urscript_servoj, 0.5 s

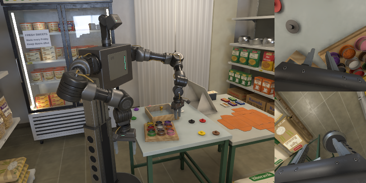R joints 92 57 -119 119 -65 -12 37, 401 -380 177, 0 0 -100, -93 -37 0, 80. L joints 78 39 -115 102 -59 -16 -44, 449 291 88, 0 0 -100, -27 -96 0, 37. Torso joints 925. Camera 913 -1105 786, -48 82 -31, 87 49 -5
servoj([1.6050, 1.0022, -2.0801, 2.0811, -1.1335, -0.2107, 0.6494]) # right
rq_move(69) # right
servoj([1.3619, 0.6838, -2.0111, 1.7859, -1.0344, -0.2731, -0.7764]) # left
rq_move(170) # left
set_torso([0.925])

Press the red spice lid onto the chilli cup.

servoj([1.6031, 1.0013, -2.0805, 2.0791, -1.1321, -0.2114, 0.6482]) # right
servoj([1.3896, 0.6912, -2.0311, 1.3275, -0.9762, -0.0030, -1.1704]) # left
rq_move(181) # left
